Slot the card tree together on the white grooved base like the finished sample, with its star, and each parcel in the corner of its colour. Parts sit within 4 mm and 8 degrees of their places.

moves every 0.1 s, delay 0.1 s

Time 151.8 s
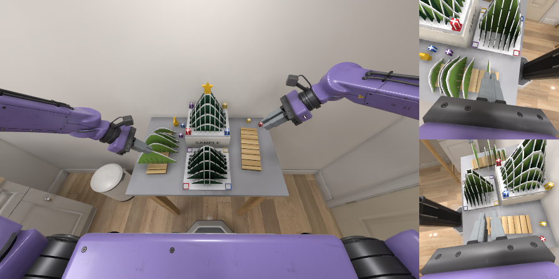C555 R552591336436577501501500600013e621530261 L444614325556583504501505400002e415506266 E500554

L528467496500519500500
L532471497499521500500
L534474497499523500500
L534475497499523500500
L534474497500524500500
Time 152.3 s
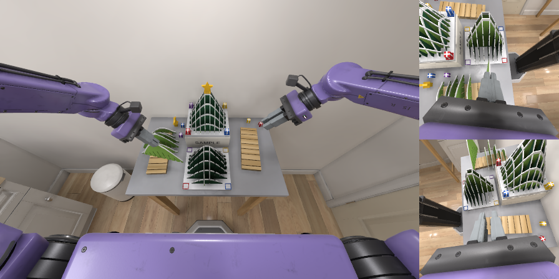C555 R552591336436577501501500600013e621530261 L456602323554583488473504404002e420504264 E500554

L534474497499523500500
L534474497499523500500
L533474497499523500500
L533474497500523500500
L532474497500523500500
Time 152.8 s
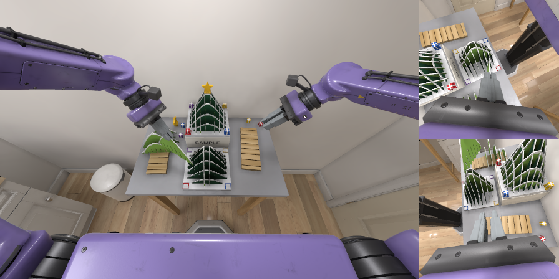C555 R552591336436577501501500600013e621530261 L472589322545583467438503421002e427503269 E500554

L532475497499523500500
L532475497499523500500
L532475498499523500500
L532474499499523500500
L532474498499523500500
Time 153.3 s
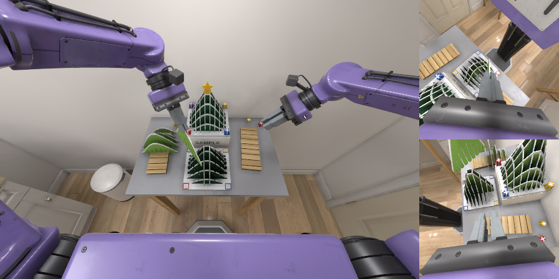C555 R552591336436577501501500600013e621530261 L486578321530583453415501448002e435505275 E500554

L531475498499523500500
L531477498500523500500
L531481499500523500500
L531490499500523500500
L531502499499523501500
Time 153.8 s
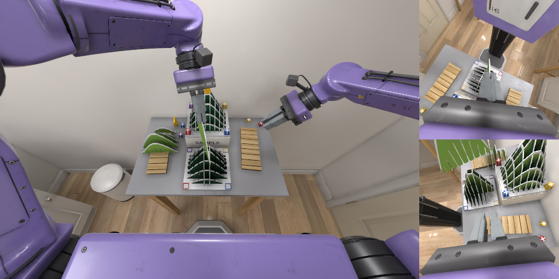C555 R552591336436577501501500600013e621530261 L500569320511583446402501481002e446510282 E500554

L526522499499519501500
L520538500499514500500
L510541500500508500500
L504534500
L500520500
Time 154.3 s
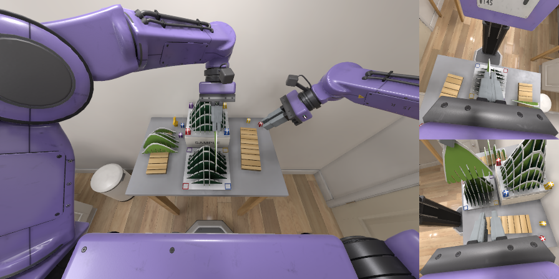C555 R552592336436576501501500600013e620530261 L508582320499582443400499502002e456517288 E500554

hold
hold
hold
hold
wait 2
L499505499
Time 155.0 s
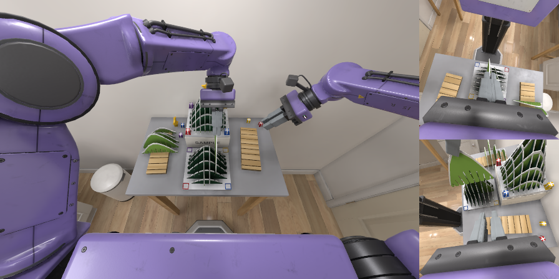C555 R552591336436576501501500600013e621530261 L508584320499583444400500501002e456517289 E500554

L499511499
L499519499
L500525500
L500531500
L500536500
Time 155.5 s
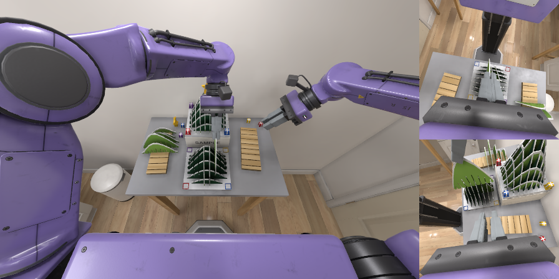C555 R552591336436576501501500600013e621530261 L508592320499583444400500501002e457519291 E500554

L500534500
L500529500
L500526500
L500526500
L500524500
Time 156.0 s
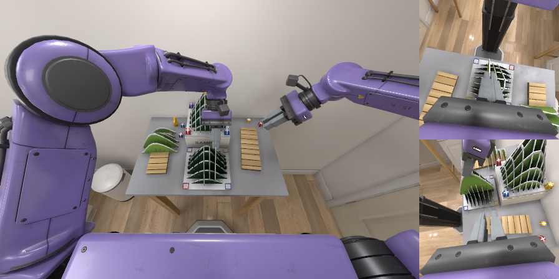C555 R552591336436576501501500600013e621530261 L508605320499583444400500502002e459523294 E500554

L500519500
L500511500
hold
hold
hold
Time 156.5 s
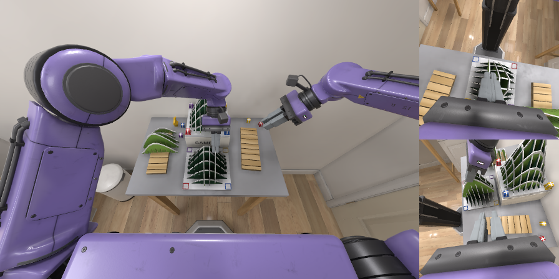C555 R552591336436576501501500600013e621530261 L508610320499583444400500501002e460525295 E500554

L500500500500500500510
L500500500500500500508
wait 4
L500499500
L500495500
L501490500
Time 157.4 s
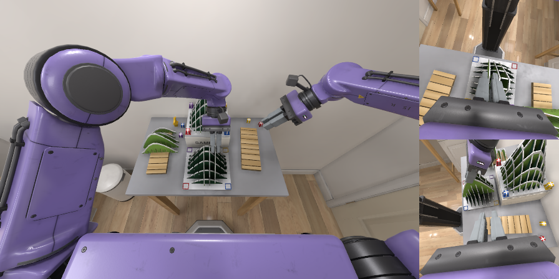C555 R552591336436576501501500600013e621530261 L508610320499583444400500501010e460525295 E500554

L503489500
L504491500
L506496499
L506500500
L505507500e498507506
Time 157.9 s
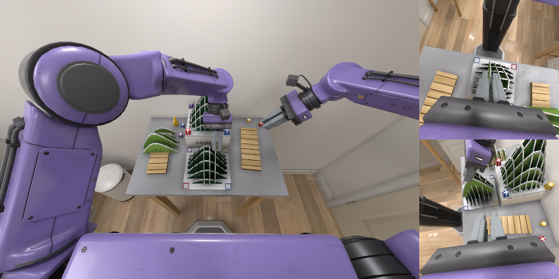C555 R552591336436576501501500600013e621530261 L510606320499583444400500502010e461524294 E500554

L502513500e497509508
L500518500
L499519500
L500518500
L500515499
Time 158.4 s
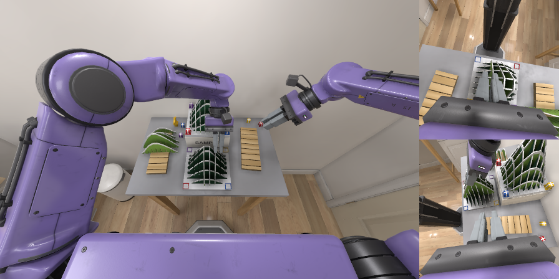C555 R552591336436576501501500600013e621530261 L511612320499583444400500502009e460528297 E500554

hold
L499505500
hold
hold
hold
